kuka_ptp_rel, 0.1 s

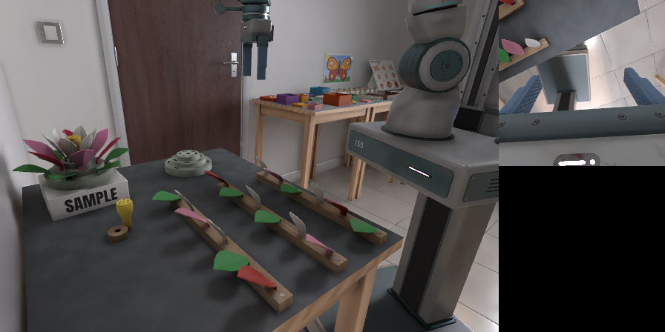R joints 20 12 -6 114 2 55 -28, 438 -186 1032, 0 0 -100, 0 -100 0, 110. Torso joints 513. Base. Camera 671 554 1080, -27 -89 -37, -96 28 2

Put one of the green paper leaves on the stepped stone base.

PTP_REL {A1 0.01, A2 -0.13, A3 -0.01, A4 0.11, A5 0.00, A6 -0.02, A7 -0.02}
SET_base({forward 5.4, left 0.1, turn_left 1.77})
